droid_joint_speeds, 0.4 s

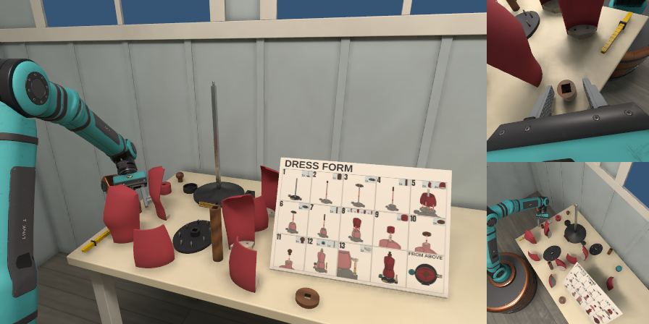R joints 9 19 110 -22 94 -24, 593 -169 26, -68 -27 -68, -37 93 0, 56. Base. Camera -428 -456 582, 92 -9 -37, -10 -99 -2

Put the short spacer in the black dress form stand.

[0.00, 0.00, 0.00, 0.00, 0.00, 0.00, 0.83, 0.000, 0.000, 0.000]
